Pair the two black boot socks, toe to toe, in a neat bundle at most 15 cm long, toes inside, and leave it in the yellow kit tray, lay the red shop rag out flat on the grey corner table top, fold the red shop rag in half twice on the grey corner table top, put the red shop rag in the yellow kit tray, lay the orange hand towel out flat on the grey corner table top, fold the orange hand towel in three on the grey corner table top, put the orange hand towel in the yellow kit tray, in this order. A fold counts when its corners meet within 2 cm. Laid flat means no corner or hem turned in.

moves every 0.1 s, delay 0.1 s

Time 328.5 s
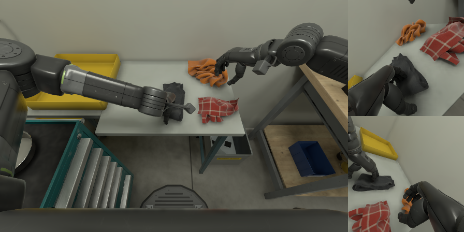C557 R547593352488598513434483573039t515520624i521574625m504573625r488574622l473576609e628551277 L496628335500600500479500402074t515497625i521408625m504408625r488408621l473408608e417552310 E500555

L483501460501500500500
L487503470506500499500
L492505481511500497500i500501500
L495507489516500496500m500501501e501521498
L498508494518500496500e505522500
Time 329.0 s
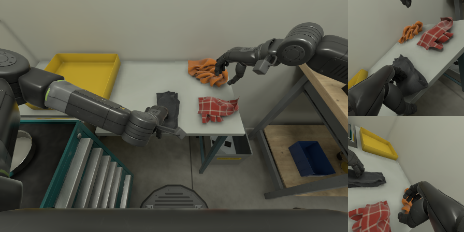C557 R547593352488598513434483573039t515520624i521574625m504573625r488574622l473576609e628551278 L491629321502599510479511403074t515497625i521409625m504408625r488408621l473408608e411556308 E500555

L499509496520500496500e508526500
L499509497519500496500m499502500e508528499
L499507498516500496500e505526497
L499505498512500497500e502522496
L499503499507500498500e500515496
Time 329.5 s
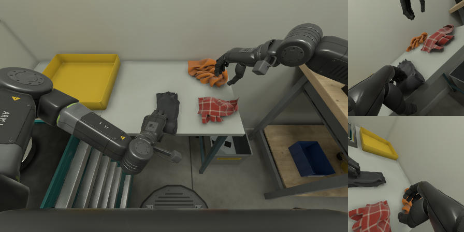C557 R547593352488599513434483573039t515520624i521574625m504573625r488574622l473576609e628551278 L490633321508592539481539410073t515497625i521409625m503409626r488408621l473408608e413567308 E500555

Lm500501500
L499500500501500500500
Lm501501500
hold
Lt500496500i500505500m500505500r500505500l500506501
L500499498l500506501
L500498497t500496500i500505500m500505500r500505500l500504500
